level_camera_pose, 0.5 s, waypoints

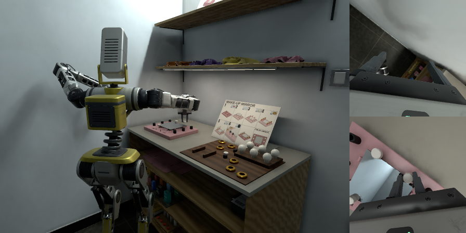R 78 412 1632, 2 96 29, 100 0 -5, 26. L -566 325 1504, -30 94 16, 47 0 88, 110. Base. Camera 493, 0 22 97, 100 1 0
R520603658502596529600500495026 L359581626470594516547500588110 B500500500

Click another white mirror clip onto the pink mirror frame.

R520604658502595530600500495000 L358581626470594516547500588110
